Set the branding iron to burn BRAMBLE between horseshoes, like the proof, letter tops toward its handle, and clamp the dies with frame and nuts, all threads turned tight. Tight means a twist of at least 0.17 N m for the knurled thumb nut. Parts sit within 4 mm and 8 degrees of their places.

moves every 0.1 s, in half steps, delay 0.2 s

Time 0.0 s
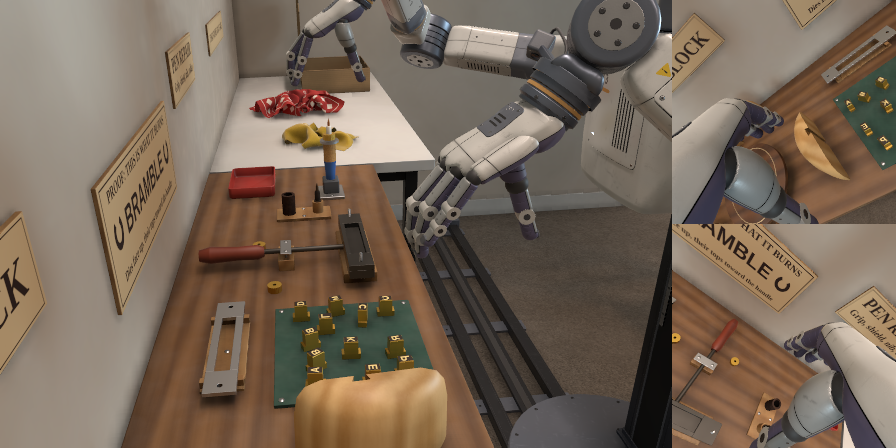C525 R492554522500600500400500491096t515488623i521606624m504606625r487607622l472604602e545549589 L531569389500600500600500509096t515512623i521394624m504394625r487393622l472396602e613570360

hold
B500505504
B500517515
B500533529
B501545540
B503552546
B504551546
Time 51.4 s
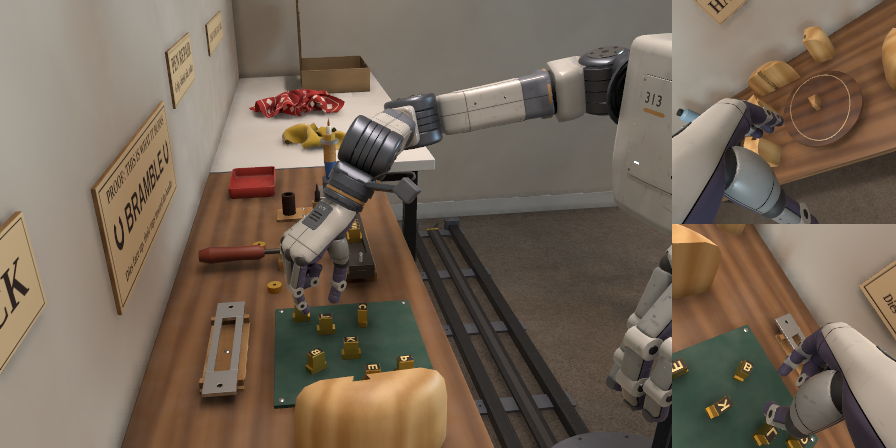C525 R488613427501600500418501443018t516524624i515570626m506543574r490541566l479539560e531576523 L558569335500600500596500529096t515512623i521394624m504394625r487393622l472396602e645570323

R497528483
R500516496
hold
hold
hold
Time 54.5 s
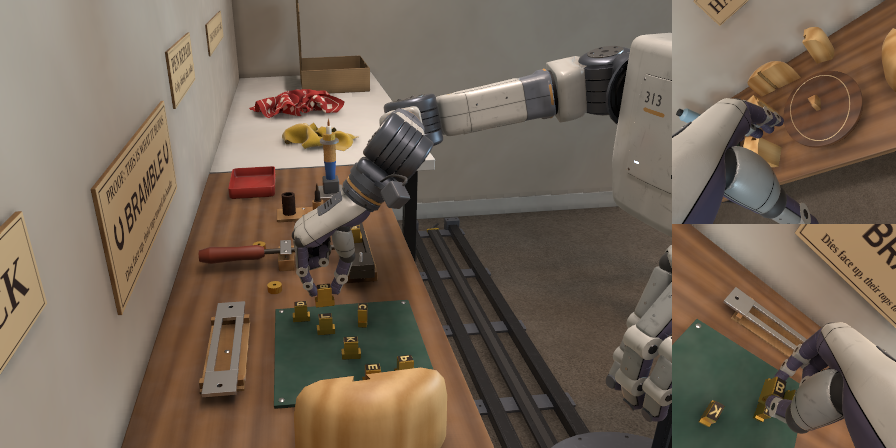C525 R490610437498600499400498500006t515531624i517560626m506544564r490542557l479541552e531575519 L558569336500600500596500529096t515512623i521394624m504394625r487393622l472396602e645570323

R512500557504584502500e494428477
R510500556504582502500e496430476 Le500498500
R511500559504584502500e500432473
R511500559502582501500t503515496r500501499l500501499e502434474
R511500559503584499500e505436480
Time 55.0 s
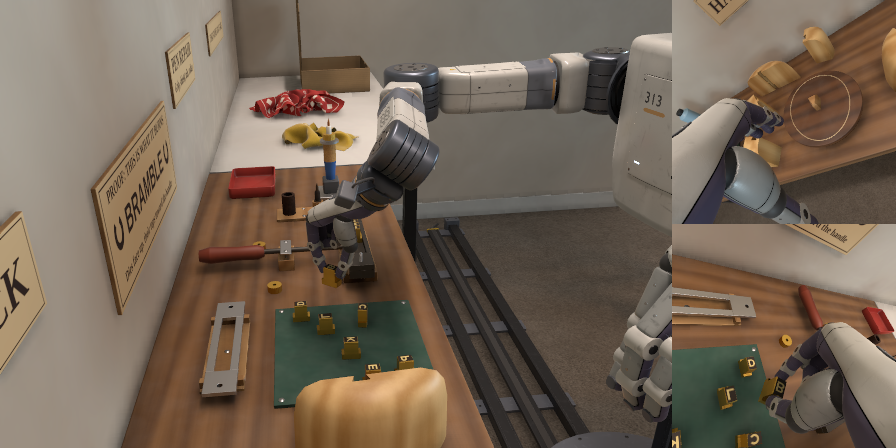C525 R493610451496600502424496564007t515531624i517560626m506545563r490542556l478541551e529559515 L558569335500600500596500529096t515512623i521394624m504394625r487393622l472396602e645570323

R511500559503582499500e506440479
R510500556504582500500e510442480
R510498556504582500500e510450485
R509498558503584499500e508460493
R509498558503582499500e503484508
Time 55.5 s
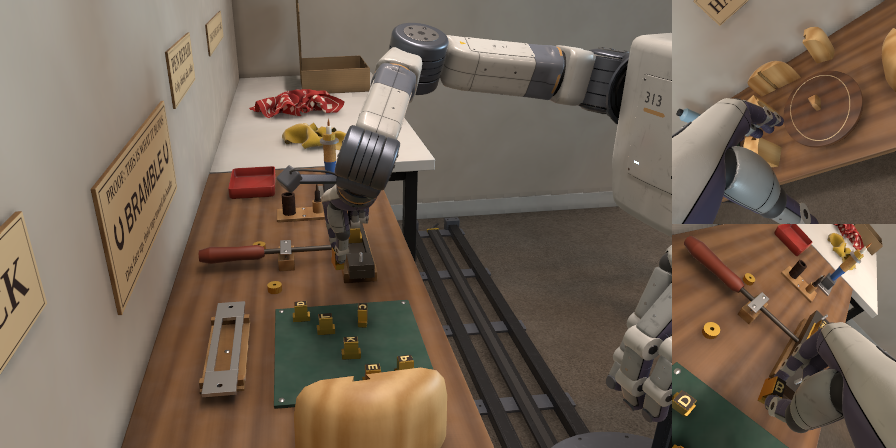C525 R496611466499600506483494598007t516531624i517560626m506545563r490543556l478542551e530544511 L558569336500600500596500529096t515512623i521394624m504394625r487393622l472396602e645570323

R509498558504582497500
R511500559502582496500
R511502559502582496500
R511500559501580498500
R509500558503580499500
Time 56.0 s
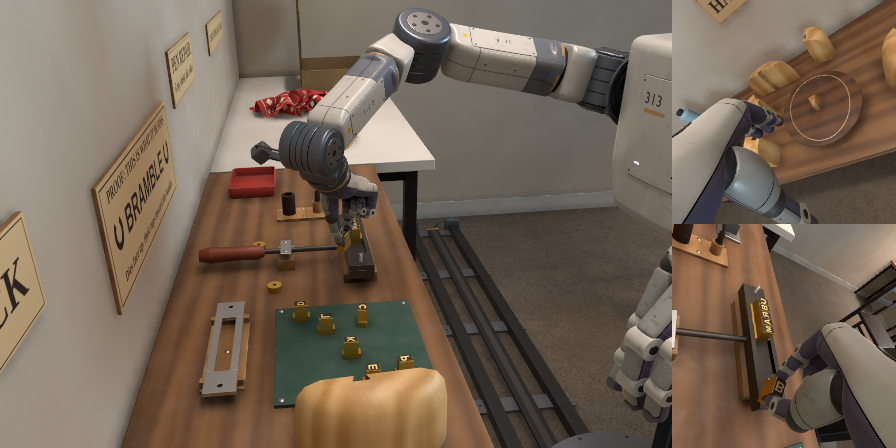C525 R498610480505600508552491585007t516531624i517560626m506545563r490543556l478542551e531541514 L558569335500600500596500529096t515512623i521394624m504394625r487393622l472396602e645570323

R509502558502580496500
R510512556502576496500e508512569
R509520549501568498500
R507526535501548498500
R505526522499530497500
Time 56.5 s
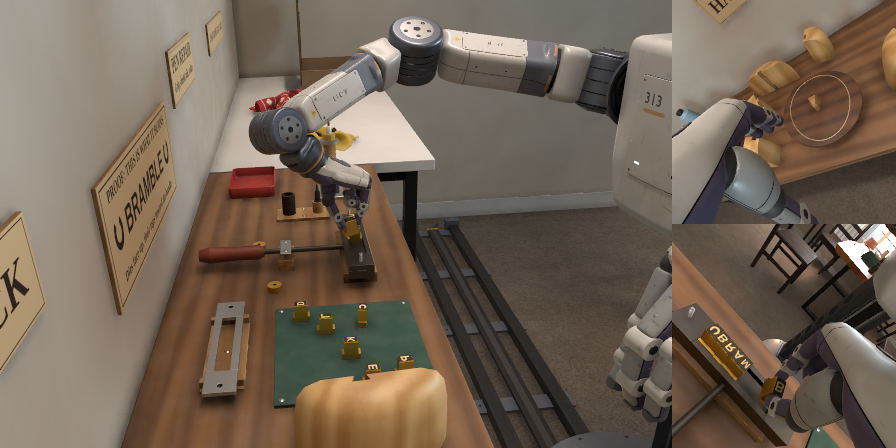C525 R501611494511599504594488533007t516531624i517560626m506545563r490543556l478542551e531545531 L558569335500600500596500529096t515512623i521394624m504394625r487393622l472396602e645570323

R502518510500514500500
hold
hold
hold
R502502501500502500500
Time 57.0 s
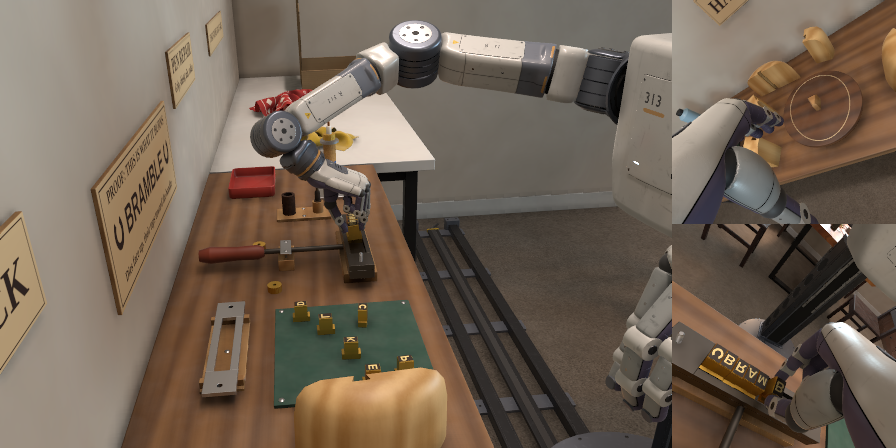C525 R502616500512599501599488508007t516531624i517560626m506545563r490543556l478542551e533548538 L558569335500600500596500529096t515512623i521394624m504394625r487393622l472396602e645570323

R503506499500506500500
R504508497500508500500
R503506499500506500500
R499504502
R496504503
R496504503
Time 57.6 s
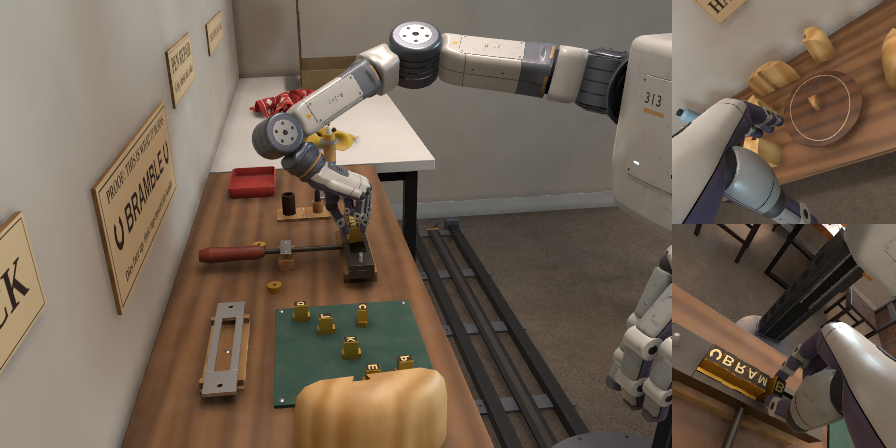C525 R503618499512599501599488504007t516531624i517560626m506545563r490543556l478542551e533548539 L558569336500600500596500529096t515512623i521394624m504394625r487393622l472396602e645570323

R501506503499500506500
R504506504500500513500
R507506504498500517500
R507506504498500517500
R504506500499500511500
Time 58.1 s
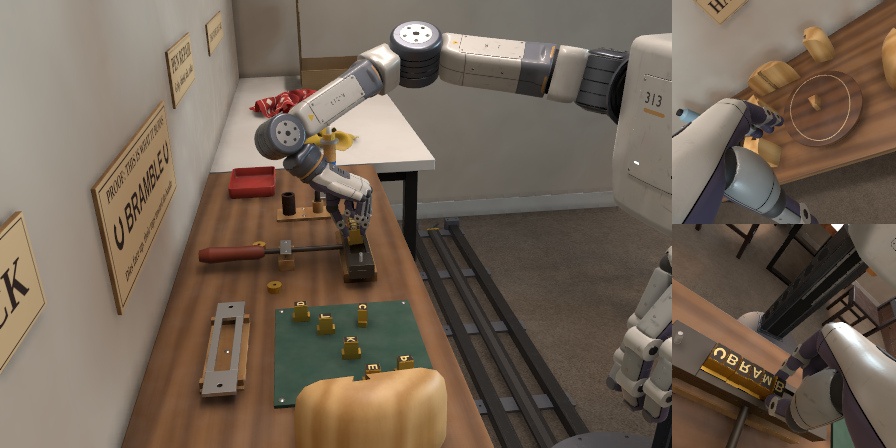C525 R503619500508600501600492504007t516531624i517561626m506545563r490543556l478542551e534548541 L558569335500600500596500529096t515512623i521394624m504394625r487393622l472396602e645570323

R502502501
hold
hold
Rt501508498i500492498
Rt500501500i500499500
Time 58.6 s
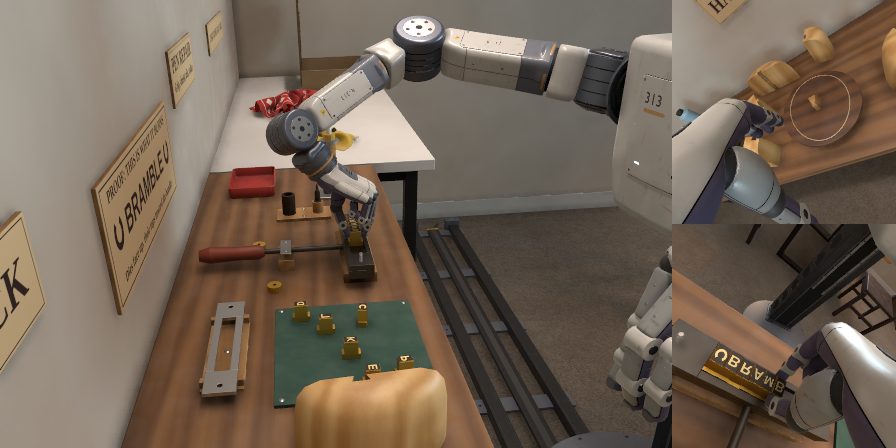C525 R503620500500600500600500504007t516531624i517560626m506545563r490543556l478542551e535546545 L558569335500600500596500529096t515512623i521394624m504394625r487393622l472396602e645570323

Rt500498500i500502500
Rt500496500i500504500
Rt500492499i500510499m500500502r500499502l500499501
Ri499509499m500500504r500498506l501497503
Rt499497500i499505499m500500506r500499504l501498506
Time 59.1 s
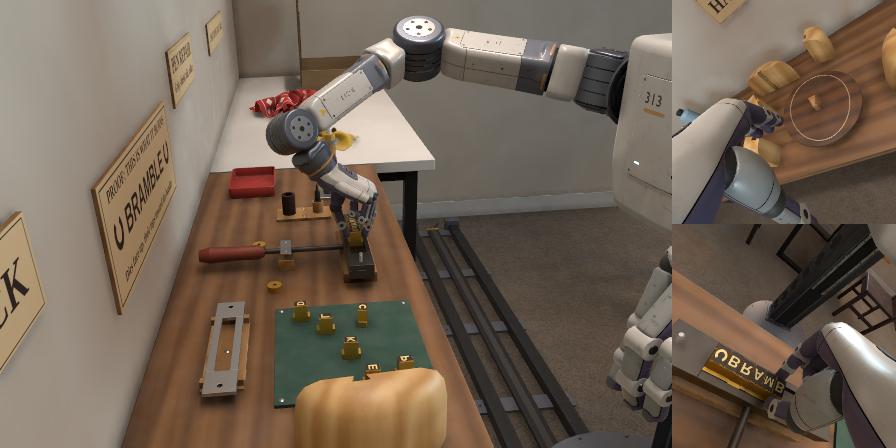C525 R503620501500600500600500504012t516528625i516564626m506545563r490543556l478542551e535546545 L558569335500600500596500529096t515512623i521394624m504394625r487393622l472396602e645570323

Rm500500506r500497504l501499504
R500488500m500500506r500499505l500500502
R500468500t500501500i500499500m500499504l500500502
R496456485499486502500m500499503
R492464462500460500500r500500502
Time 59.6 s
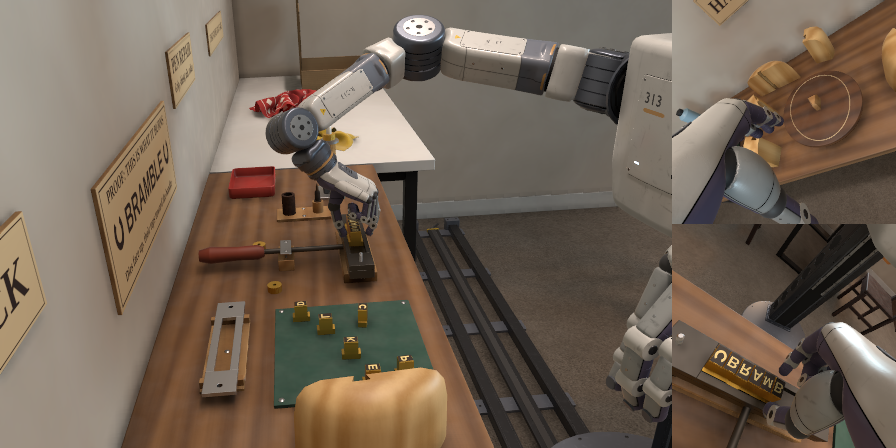C525 R503618501500600500600500504019t515523624i515571625m506544572r490539563l478540556e535546545 L558569336500600500596500529096t515512623i521394624m504394625r487393622l472396602e645570323

R487478445500436500500m500500501l501500502e480482423
R486492437500422500500m500500501r500500501
R486498439500416500500
R487500445502416501500l500499501
R487500449502414501500
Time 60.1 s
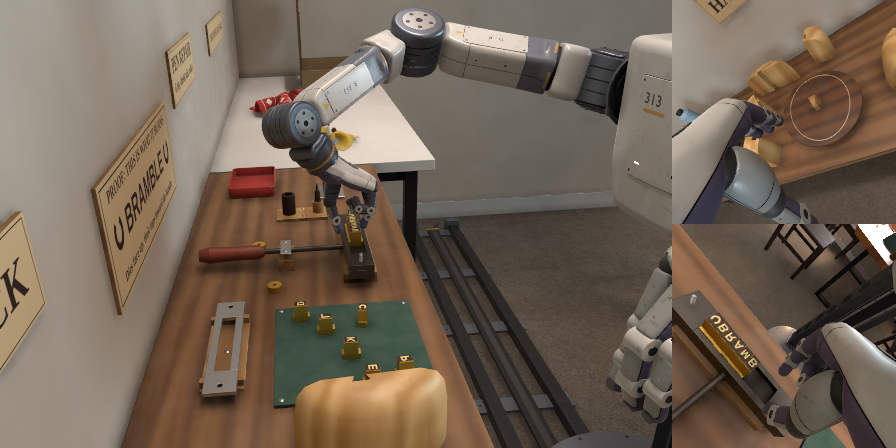C525 R501612490500600499588500547018t515524624i515570625m506543574r490540566l479540559e532542533 L558569335500600500596500529096t515512623i521394624m504394625r487393622l472396602e645570323

R489500450500416500500
R490500448500414500500e502480452
R489500450500414500500
R489500450499414502500
R489500450500416500500
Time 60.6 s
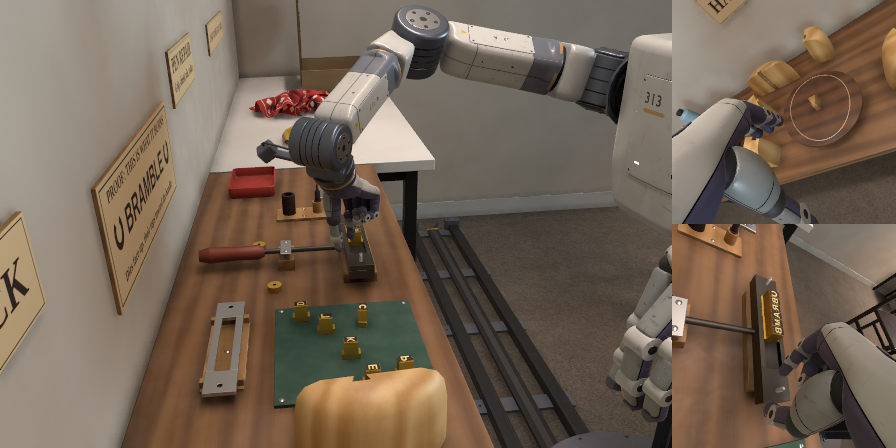C525 R498612477500600500534500594018t515524624i515570625m506543574r490540566l478539560e531540518 L558569336500600500596500529096t515512623i521394624m504394625r487393622l472396602e645570323

R488498452500416500500
R487500449500414500500
R487500449499414502500
R489500450500416500500
R490500453500416500500e505482512
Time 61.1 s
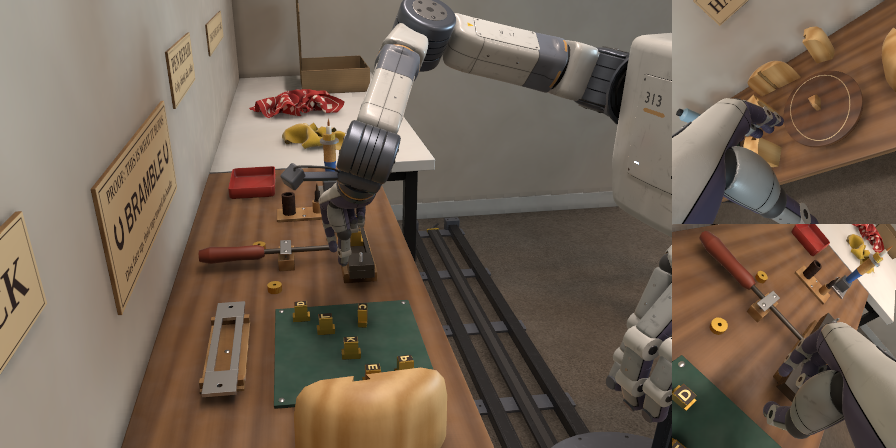C525 R495612464500600500462500592018t515524624i515570625m506543574r490540566l478539560e532535513 L558569335500600500596500529096t515512623i521394624m504394625r487393622l472396602e645570323

R488500452498416499500e505484518
R488500452498416499500e504488524
R489500450498416499500
R490506453499418502500
R489518454499424502500
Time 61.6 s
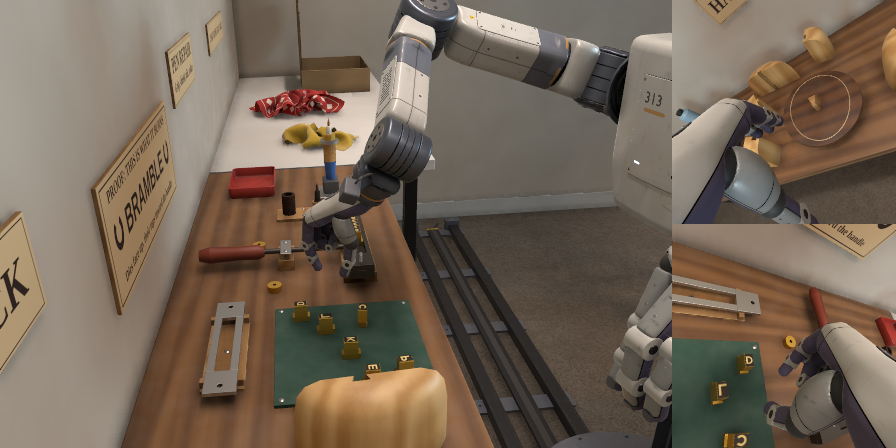C525 R492612452501600500410500543018t515524624i515570625m506543574r490540566l478539560e533532515 L558569336500600500596500529096t515512623i521394624m504394625r487393622l472396602e645570323

R490530462497440501500
R493534474498462499500
R496528485498480499500
R499516493
hold
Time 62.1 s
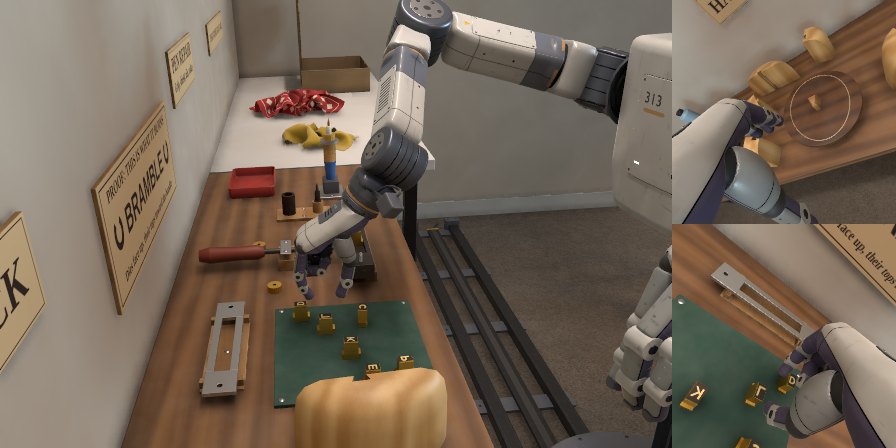C525 R490617443500600500400500493018t515524624i515570625m506543574r490540566l478539560e532535519 L558569336500600500596500529096t515512623i521394624m504394625r487393622l472396602e645570323

hold
hold
R499518502
R499536502
R500546500
R500540500t500505500i500496500
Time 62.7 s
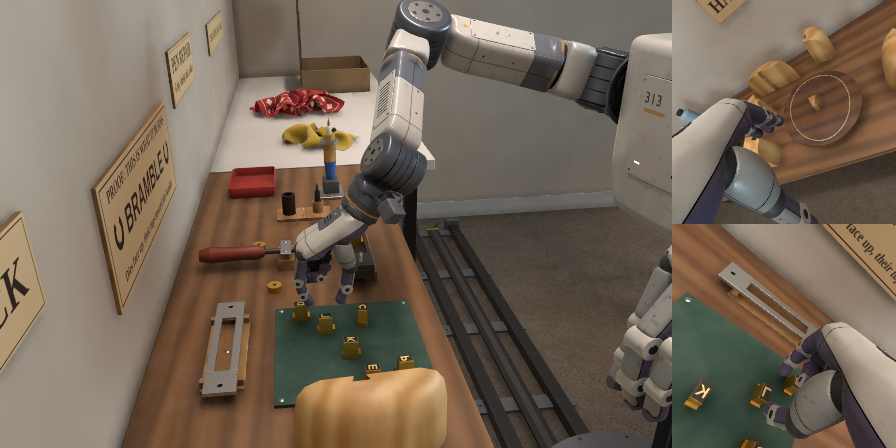C525 R490620442500600500400500492018t515524624i515570625m506543574r490540566l478539560e532537519 L558569336500600500596500529096t515512623i521394624m504394625r487393622l472396602e645570323

R500524500
Ri500496500
Rt500504500i500496500
Rt500504500i500496500
Ri500496500
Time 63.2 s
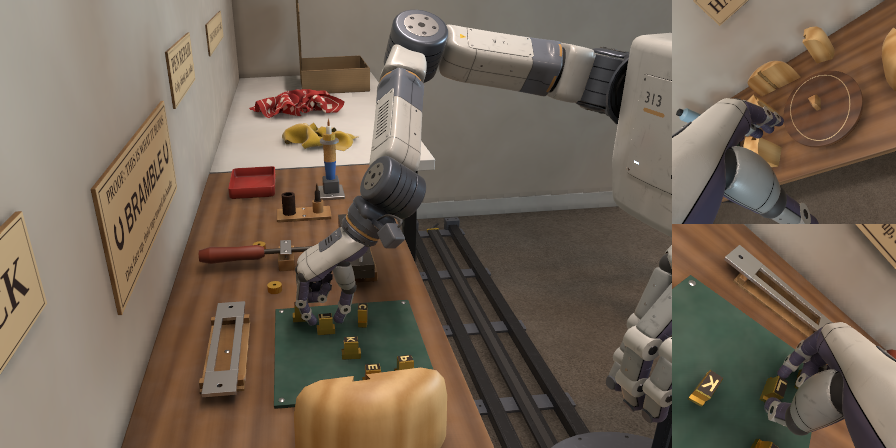C525 R490628442500600500400500492012t515528624i516567625m506543574r490540566l478539560e531541518 L558569335500600500596500529096t515512623i521394624m504394625r487393622l472396602e645570323

Rt500504500i500496500
Rt500502499i500498499
Rt501507498i501493498m500500498r500501498l501501499
Rt501513496i502488496m500500497r500500497l501500497
R500496500t501514496i502487496l501501497
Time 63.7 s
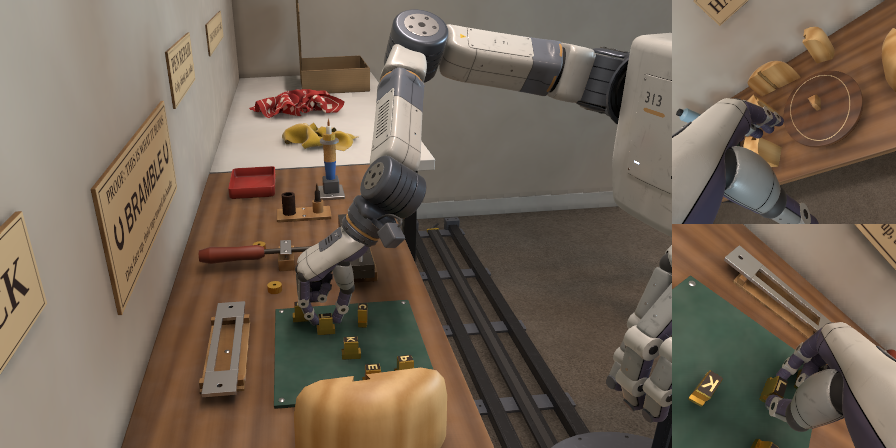C525 R490627442500600500400500492007t515531624i515563625m506543574r490540566l478539560e531541518 L558569336500600500596500529096t515512623i521394624m504394625r487393622l472396602e645570323

R500480500t501514496i502487496m500500497r500500497
R500458500m500500497r500500497l501500498
R502436505500506500500m500500497l500500498
R504426513502516501500m500500497r500500497l500500498e513452509
R510438534501540503500e513456502
